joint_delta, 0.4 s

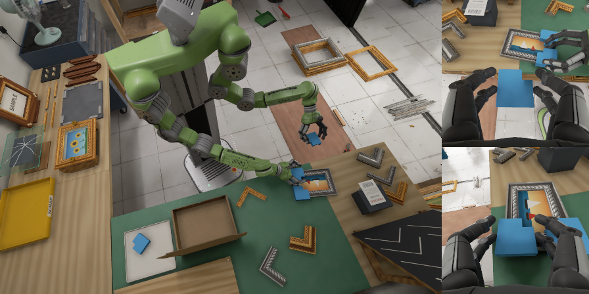R joints -38 11 39 40 45 -49 63, 556 284 45, 36 73 -58, 89 -45 -2, 66, tips 18 -41 146, 18 41 147, -18 43 147, -18 -42 147. L joints 52 -30 74 71 76 -113 69, 465 431 145, 66 -17 -73, -26 -96 -1, 66, tips 18 41 146, 18 -40 147, -18 -41 146, -18 41 147. Torso joints 745. Base. Camera 716 -197 1162, -42 17 -89, 52 85 -8

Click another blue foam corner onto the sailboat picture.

R499497503502499498503519t500490500i500510500m500506499r500492500 L500500500500500500500501t500501500i500500500m500501501r500498500 B500500500
